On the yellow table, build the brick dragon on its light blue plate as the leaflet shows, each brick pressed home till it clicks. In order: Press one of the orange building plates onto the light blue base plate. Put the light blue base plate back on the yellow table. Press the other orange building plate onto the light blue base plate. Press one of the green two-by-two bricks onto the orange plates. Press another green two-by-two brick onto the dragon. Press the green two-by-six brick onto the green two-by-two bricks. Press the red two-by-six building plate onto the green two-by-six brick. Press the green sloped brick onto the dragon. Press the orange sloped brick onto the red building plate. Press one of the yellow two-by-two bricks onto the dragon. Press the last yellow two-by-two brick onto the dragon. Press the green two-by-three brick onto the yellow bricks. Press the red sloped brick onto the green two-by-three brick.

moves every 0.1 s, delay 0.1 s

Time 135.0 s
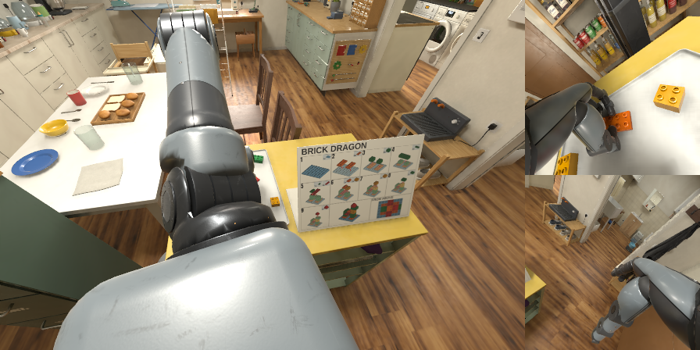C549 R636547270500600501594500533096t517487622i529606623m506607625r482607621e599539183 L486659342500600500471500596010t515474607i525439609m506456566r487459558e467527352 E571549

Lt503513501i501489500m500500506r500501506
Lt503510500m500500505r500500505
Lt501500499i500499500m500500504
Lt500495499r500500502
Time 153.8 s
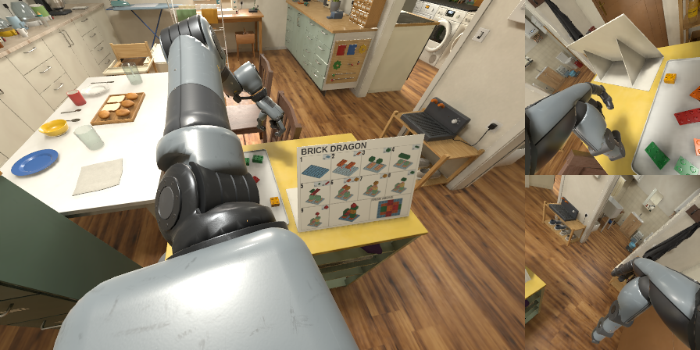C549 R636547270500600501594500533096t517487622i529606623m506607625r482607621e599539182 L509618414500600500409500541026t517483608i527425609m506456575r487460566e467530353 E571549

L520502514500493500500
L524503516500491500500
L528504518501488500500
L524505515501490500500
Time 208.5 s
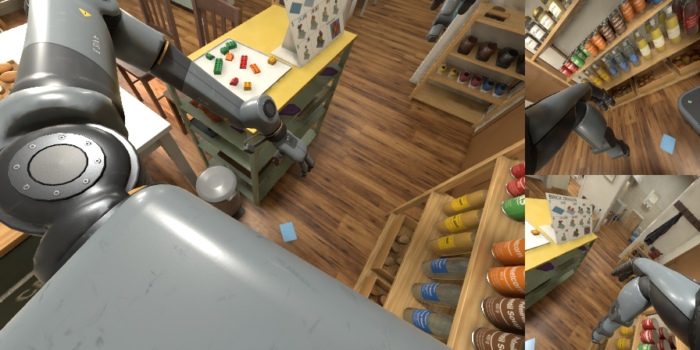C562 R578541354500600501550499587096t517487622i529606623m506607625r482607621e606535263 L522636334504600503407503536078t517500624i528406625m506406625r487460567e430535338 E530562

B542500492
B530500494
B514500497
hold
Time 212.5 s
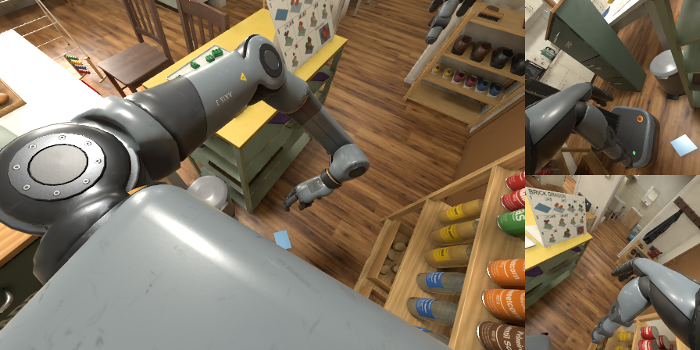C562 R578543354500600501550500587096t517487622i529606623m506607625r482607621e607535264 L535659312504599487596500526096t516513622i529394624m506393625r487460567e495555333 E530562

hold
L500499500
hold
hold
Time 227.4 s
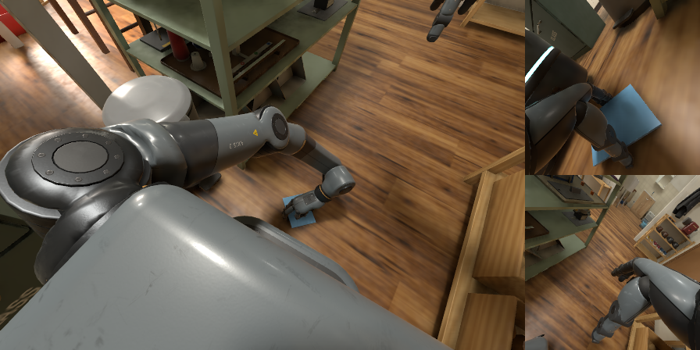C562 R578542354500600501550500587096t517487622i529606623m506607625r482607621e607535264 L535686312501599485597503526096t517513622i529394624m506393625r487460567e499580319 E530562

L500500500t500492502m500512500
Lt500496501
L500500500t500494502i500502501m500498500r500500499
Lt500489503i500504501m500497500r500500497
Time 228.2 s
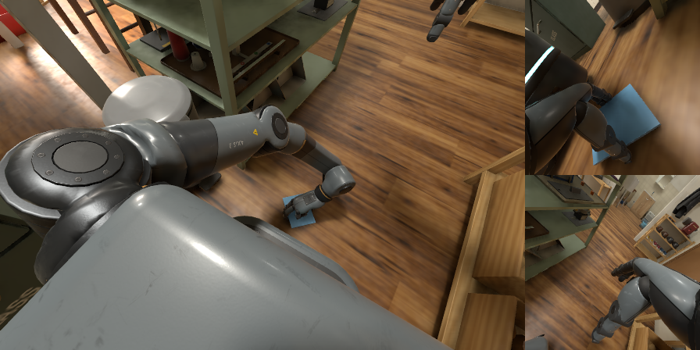C562 R578542354500600501550500587096t517487622i529606623m506607625r482607621e607535264 L535686312501599485597502526095t516508623i529396624m506398625r487460564e499580319 E530562

Lt501486503i499510503m500508501r500500497
Lt501484503r500500497
Lt501482503
hold
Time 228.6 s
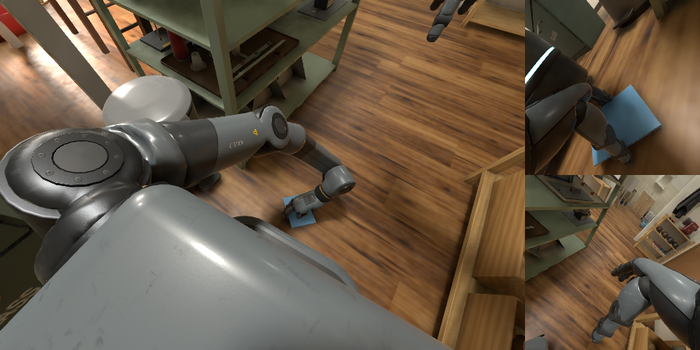C562 R578542354500600501550500587096t517487622i529606623m506607625r482607621e607535264 L535686312501599485597503526095t516509623i529397624m506399625r487460560e499579319 E530562

Li499510502m500508500r500499498
hold
L500499500
L500497500t502482503r500499499
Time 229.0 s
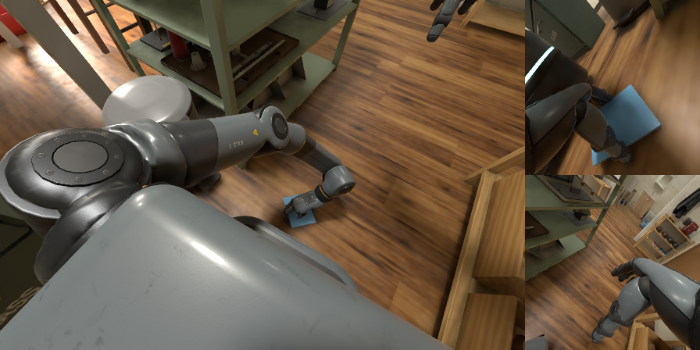C562 R578542354500600501550500587096t517487622i529606623m506607625r482607621e607535264 L535686312501599485597503526093t516508623i529398625m506399625r487459558e499580319 E530562

L500494500
L500490500
L500486500
L500482500
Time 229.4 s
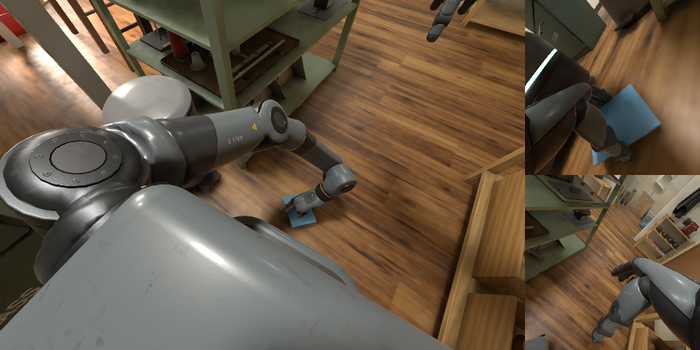C562 R578542354500600501550500587096t517487622i529606623m506607625r482607621e607535264 L535683312501599485597503526093t517507623i529398624m506399625r487458557e499577321 E530562

L499480500
L500479500
L500482500
L500486500
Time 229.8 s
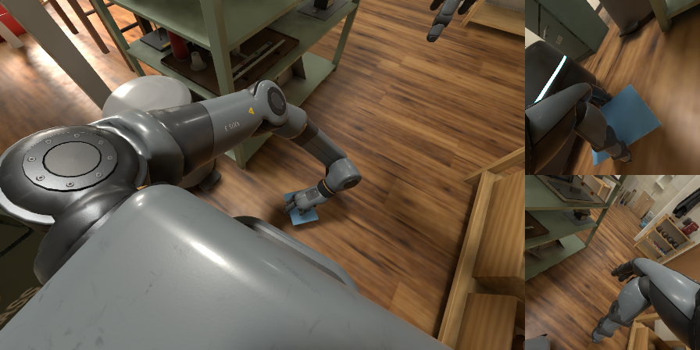C562 R578542354500600501550500587096t517487622i529606623m506607625r482607621e607535264 L535674312502599485597502526093t517507623i529398624m506399625r487458557e498571326 E530562

L500491501
hold
L500499500t500484503m500509501r500499499
hold
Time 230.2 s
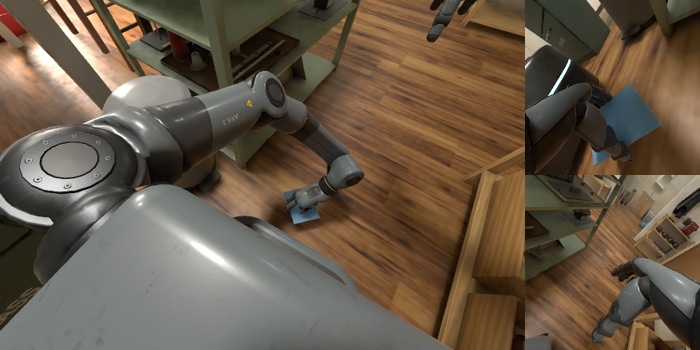C562 R578542354500600501550500587096t517487622i529606623m506607625r482607621e607535264 L535671312501599485597503526093t517507623i529398624m506399625r487458557e497567328 E530562

hold
R500499500 L500499500
R500496500e500496500 L500496500e501496499
R500492500e500493500 L500492500e501492500
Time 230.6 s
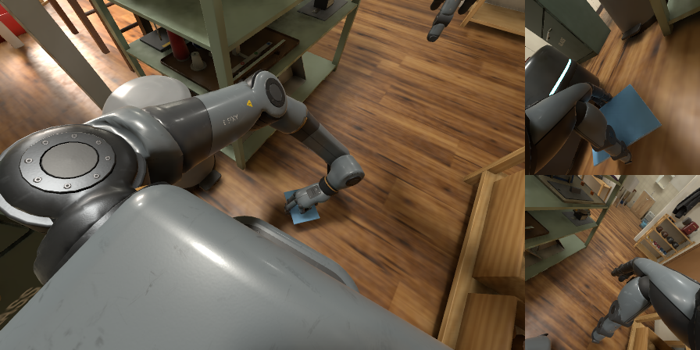C562 R578542354500600501550500587096t517487622i529606623m506607625r482607621e606535264 L535671312501599485597503526093t517508623i529398624m506399625r486457556e497568328 E530562

R499489500e500489500 L500489500e501490499
R500487500e500486500 L500487500e501487499
R500483499e500483500 L500483500e501483499
R500480499e500480500 L500480500e501480500
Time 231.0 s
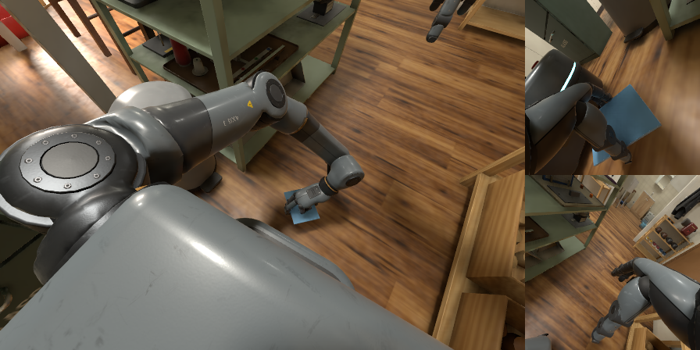C562 R578542354500600501550500587096t517487622i529606623m506607625r482607621e606536264 L535671312501599485597503526093t517508623i529398624m506399625r486457556e497568328 E530562

R500476500e499477500 L500476500e500477501
R500473500e499475501 L500473500e499475502
R500473500e499475501 L500472500e499474502
R500475500e499476500 L500475501e500476501
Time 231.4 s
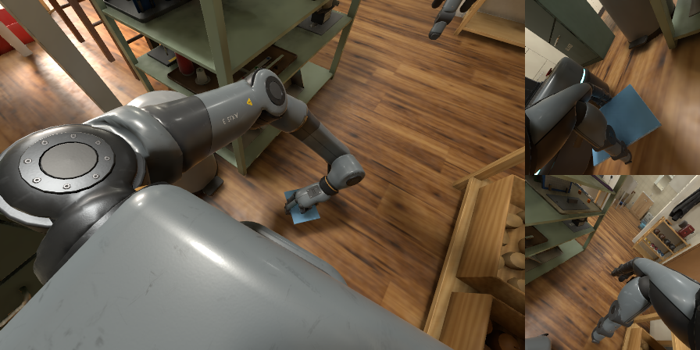C562 R578541354500600501550500587096t517487622i529606623m506607625r482607621e606536264 L535670312501599485597503526093t517508623i529398624m506399625r486457556e497568328 E530562

R499478500e500478500 L500478500e501479500
R500479500e500479500 L500480500e501480499
R500479500e500479500 L500479500e501479499
R500477500e500478500 L500477500e500478500
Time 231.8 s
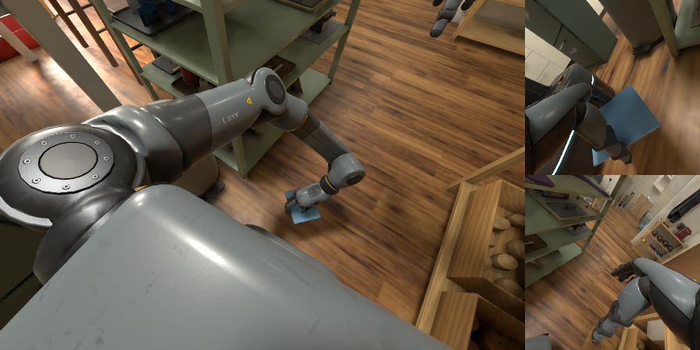C562 R578540354500600501550500587096t517487622i529606623m506607625r482607621e606535264 L535670312501599485597503526093t517508623i529398624m506399625r486457556e497567328 E530562

R500477500e500477500 L500476500e500477500
R499477500e500477500 L499477500e500477500
R500477500e500477500 L500477500e501478500
R500478500e500478500 L500478500e501479499
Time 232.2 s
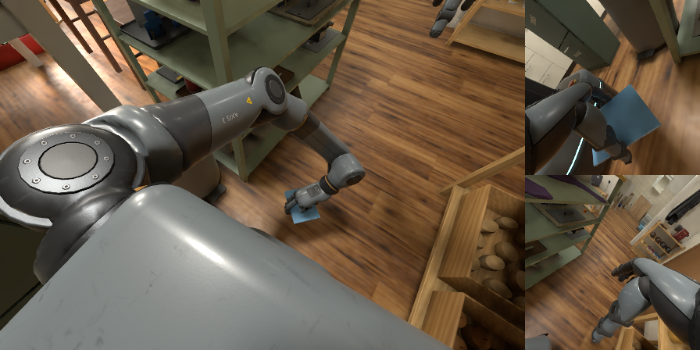C562 R578540354500600501550500587096t517487622i529606623m506607625r482607621e606535264 L535670312501599485597503526093t517508623i529398624m506399625r486457556e497567328 E530562

R500478500e500478500 L500478500e501479499
R500477500e500477500 L500477499e500478500
R500478500e500478500 L500478500e501478500
R500480499e500479499 L500479500e501480499
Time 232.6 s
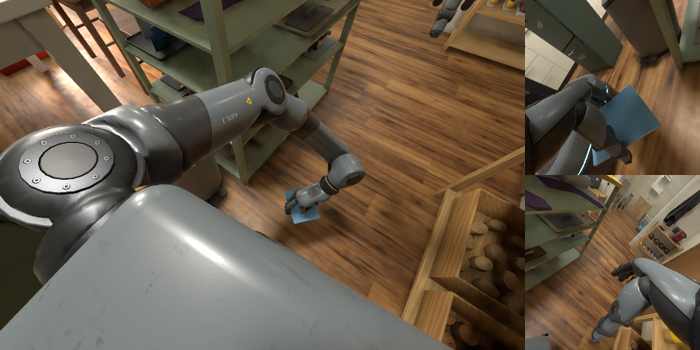C562 R578540354500600501550500587096t517487622i529606623m506607625r482607621e606535264 L535670312501599485597503526093t517508623i529398624m506399625r486457556e497567328 E530562

R500479500e500479500 L500479500e500479499
R500477500e500477500 L500477500t502484503m499509501e500478500
R499476500e500477500 L500476500e500477500
R500477500e500477500 L500477500e500477500
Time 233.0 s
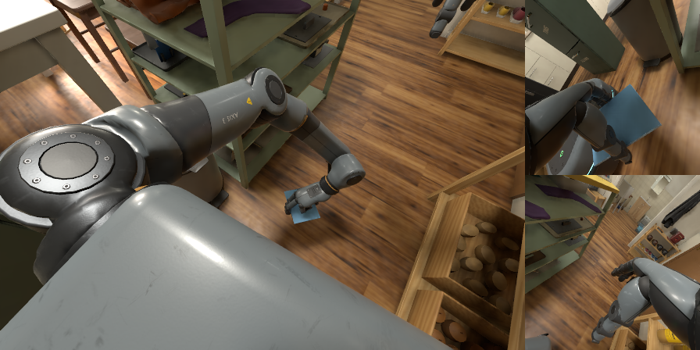C562 R578541354500600501550500587096t517487622i529606623m506607625r482607621e606535264 L535670312501599485597503526093t517508623i529398624m506399625r486457556e497567328 E530562

R500477500e500477500 L500477500e501477500
R500477499e500478500 L500477500e501478500
R500478499e500479500 L499478500e500479500
R500478500e500478500 L499477500e500478500
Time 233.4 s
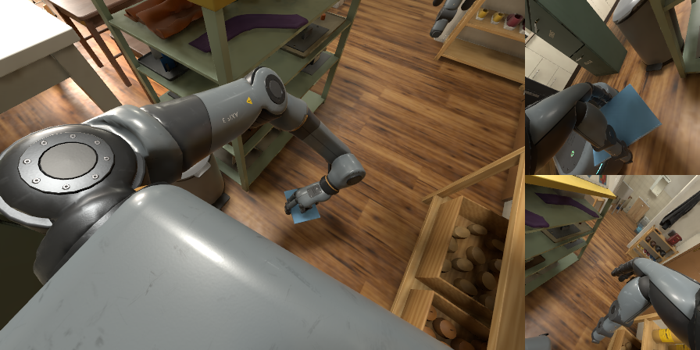C562 R578540354500600501550500587096t517487622i529606623m506607625r482607621e606535264 L535670312501599485597503526093t518508623i529398624m506399625r486457556e497567328 E530562

R500477500e500476500 L500477500t500484503m499509501e501477500
R499478500e500478500 L500478500e501479499
R500477500e500478500 L500478500e501479499
R500477500e500477500 L500477500e501478500
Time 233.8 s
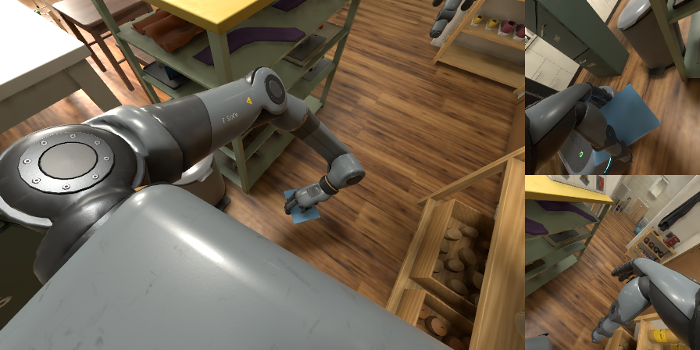C562 R578541354500600501550500587096t517487622i529606623m506607625r482607621e606535264 L535670312501599485597503526093t517508623i529398624m506399625r486457556e497567328 E530562

R500478500e500478500 L500478500e501479499
R500478500e500478500 L500478500e500479500
R500478500e500478500 L500478500e500478500
R500480500e500479500 L500479500e501479499
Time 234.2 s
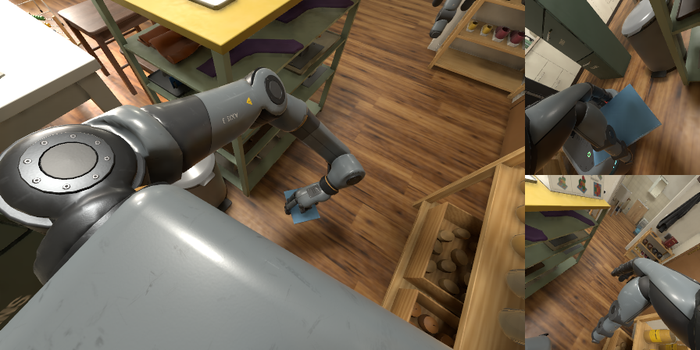C562 R578540354500600501550500587096t517487622i529606623m506607625r482607621e606535264 L535670312501599485597503526093t517508623i529398624m506399625r486457556e497567328 E530562

R500483499e501481499 L500482500t499485503i500509503e501482497
R500486500e501484499 L500486500e501486497
R500490500e500489500 L500490500e501490499
R499494500e499494501 L500494500
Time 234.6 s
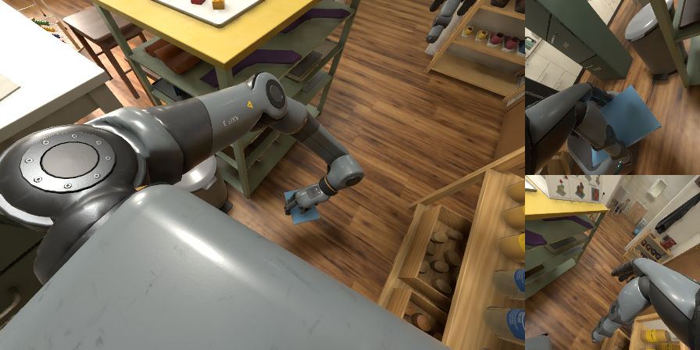C562 R578543354500600501550500587096t517487622i529606623m506607625r482607621e607536264 L535672312501599485597503526094t516509623i529398625m506399626r486457556e497569327 E530562

R500496500e499497501
Re500498500 L500498500
Lt502483503i500509502m499507500
hold
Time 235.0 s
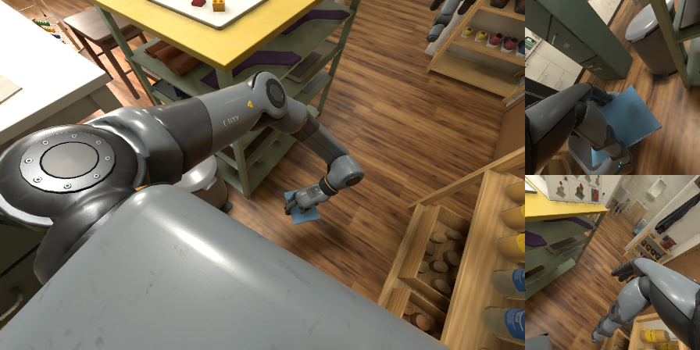C562 R578542354500600501550500587096t517487622i529606623m506607625r482607621e606535264 L535672312501599485597503526094t516510623i529398625m506400626r486457556e497568327 E530562

R500500500
hold
R500498500 L500497500i500509502m499508500
R500495500e500495500 L500494500e500495500
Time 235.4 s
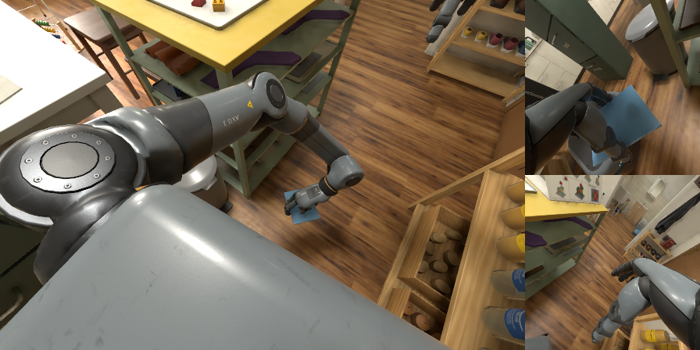C562 R578542354500600501550500587096t517487622i529606623m506607625r482607621e607535264 L535672312501599485597503526093t517508623i529398625m506399625r486457556e497568327 E530562

R499491499e500491500 L500491500e500492500
R499487499e500487500 L500488500e501488499
R500484500e500485500 L500485500e501485500
R500481500e500481500 L500481500e501481500
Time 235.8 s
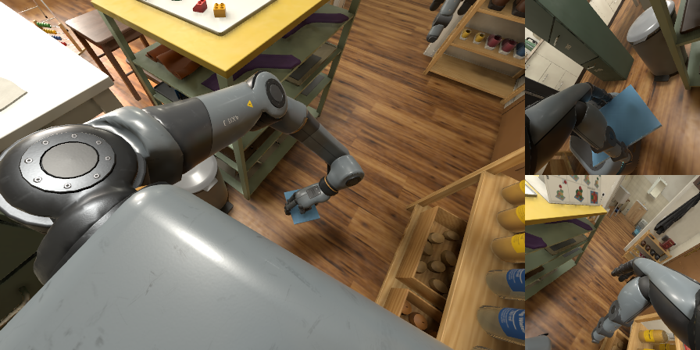C562 R578542354500600501550500587096t517487622i529606623m506607625r482607621e607536264 L535671312501599485597503526093t517508623i529399625m506400625r486457556e497568327 E530562

R500479500e500479500 L499478500e500479500
R500475500e500476500 L500474500e500476501
R500472500e499475501 L500472500e500474502
R500474499e499476500 L500474500e500476501
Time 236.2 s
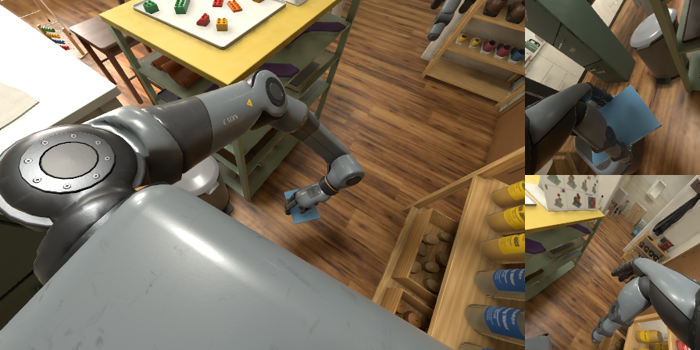C562 R578541354500600501550500587096t517487622i529606623m506607625r482607621e606536264 L535670312501599485597503526093t517508623i529399625m506400625r486457556e497568328 E530562

R499477499e500477500 L500477500e500478500
R500477500e500477500 L500477499i500508502m499508501e500478500
R500477500e500477500 L500477500e501478500
R500478500e500478500 L500478500e501478500
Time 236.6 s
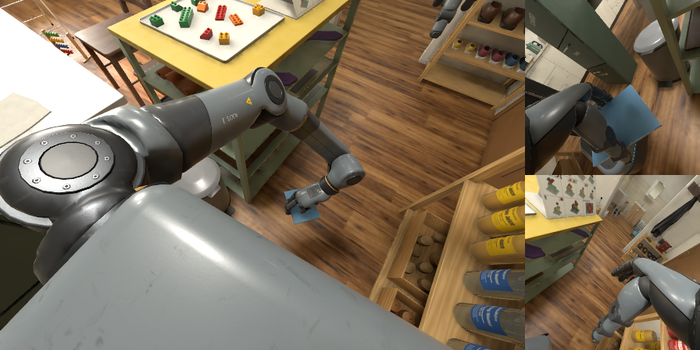C562 R578540354500600501550500587096t517487622i529606623m506607625r482607621e606535264 L535670312501599485597503526093t517508623i529398625m506399625r486457556e497568328 E530562

R500478500e500479500 L500478500e501479500
R500478500e500478500 L500477500e500478500
R499477500e500477500 L499477500e500478500
R499477500e500477500 L499477500i500509502m499509500e500478500
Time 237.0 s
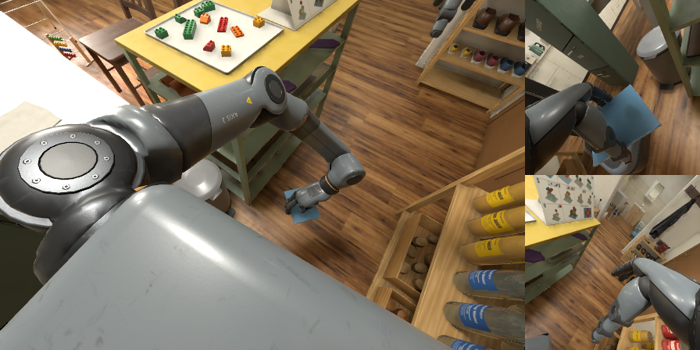C562 R578540354500600501550500587096t517487622i529606623m506607625r482607621e606535264 L535669312501599485597503526093t517508623i529398625m506399625r486457556e497567328 E530562

R500478500e500478500 L500478500i500509502m499509500e501479499
R500478500e500478500 L500478500i500509502m499509500e501478499
R500477500e500477500 L500477499t502484503i500508502m499508501e501477499
R500476499e500477500 L500476500i500508502m499508501e501477500
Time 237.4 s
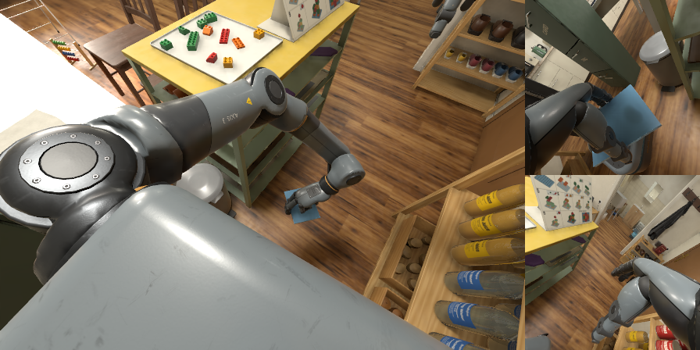C562 R578541354500600501550500587096t517487622i529606623m506607625r482607621e606535264 L535670312501599485597503526093t517508623i529399625m506400625r486457556e497568328 E530562

R500476499e500477500 L500476500t501484503i500508502m499508501e500477500
R500476500e500477500 L500476500i500509502m499508500e500477500
R500477500e500477500 L500477500i500509502m499508500e501478500
R499479500e500478500 L500479500i500509502m499508500e501479499
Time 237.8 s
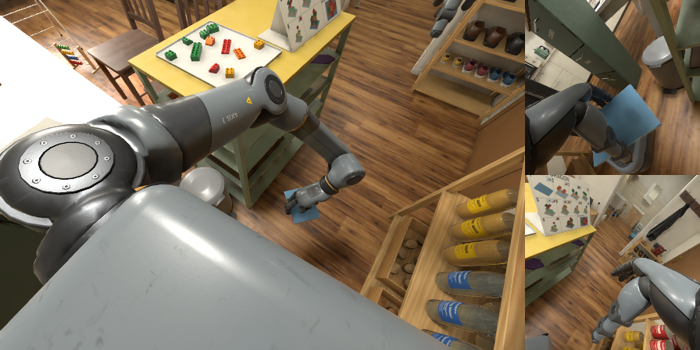C562 R578540354500600501550500587096t517487622i529606623m506607625r482607621e606535264 L535670312501599485597503526093t517508623i529398625m506400626r486457556e497567328 E530562

R499477500e500477500 L500477500e501478500
R500477500e500477500 L500476499e500477500
R500477499e500478500 L500477500e500478500
R500477499e500478500 L499478500e500478500
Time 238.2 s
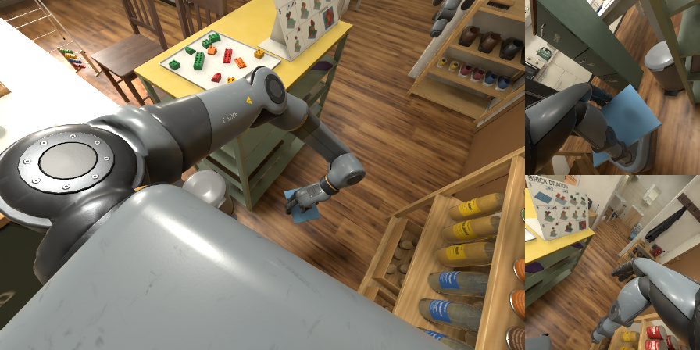C562 R578540354500600501550500587096t517487622i529606623m506607625r482607621e606535264 L535669312501599485597503526093t517509623i529399625m506400625r486457556e497567328 E530562

R500478500e500478500 L500478500e501479499
R500477500e500477500 L500477500e501477500
R500478500e500477500 L500477500t500484503i500508502m499508501e501478500
R500478500e500478500 L500477500i500508502m499508501e500478500
